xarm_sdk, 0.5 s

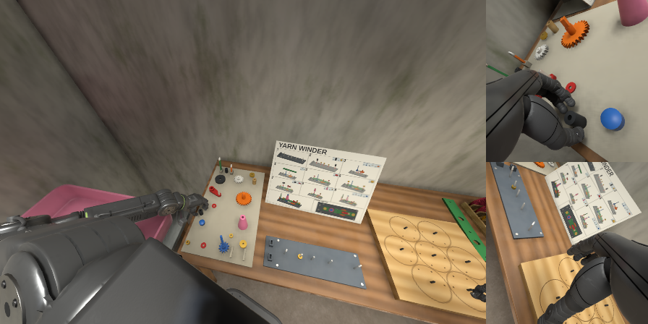R 399 -462 209, 0 0 -100, 58 82 0, 81, tips 13 -10 103, 18 89 104, 3 90 105, -11 90 102, -24 88 86. L 330 371 36, 0 0 -100, -97 26 0, 28, tips 13 -19 104, 20 -60 105, 5 -59 105, -8 -34 55, -18 -33 50. Base. Camera 122 39 699, 61 34 -72, 49 -87 0
right.set_servo_cartesian([399.3, -461.6, 209.2, -180.0, -0.2, 144.7])
right.set_gripper_position(850)
right.move_thumb(12.6, -10.5, 103.3)
right.move_index(17.7, 89.1, 104.2)
right.move_middle(3.3, 89.7, 105.3)
right.move_ring(-10.5, 90.0, 102.1)
right.move_little(-23.7, 87.9, 85.7)
left.set_servo_cartesian([330.1, 371.2, 35.6, 179.8, 0.0, -105.0])
left.set_gripper_position(295)
left.move_thumb(12.9, -18.9, 103.9)
left.move_index(20.2, -60.0, 105.0)
left.move_middle(5.0, -59.1, 104.7)
left.move_ring(-8.5, -33.8, 55.4)
left.move_little(-17.6, -33.1, 50.4)
base.move(0.0, 0.0, 0.0)

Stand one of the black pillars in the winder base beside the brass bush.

right.set_servo_cartesian([399.1, -461.6, 209.2, -180.0, -0.2, 144.7])
right.move_thumb(12.5, -10.3, 103.3)
right.move_index(17.8, 89.0, 104.3)
right.move_middle(3.3, 89.6, 105.3)
right.move_ring(-10.6, 89.9, 102.2)
right.move_little(-23.7, 87.8, 85.8)
left.set_servo_cartesian([330.0, 370.6, 30.4, 179.8, 0.1, -105.0])
left.set_gripper_position(225)
left.move_thumb(12.9, -21.9, 103.9)
left.move_index(20.2, -55.8, 105.0)
left.move_middle(5.0, -55.1, 104.7)
left.move_ring(-8.6, -34.2, 55.1)
left.move_little(-17.2, -33.1, 50.5)
base.move(0.1, 0.0, 0.0)
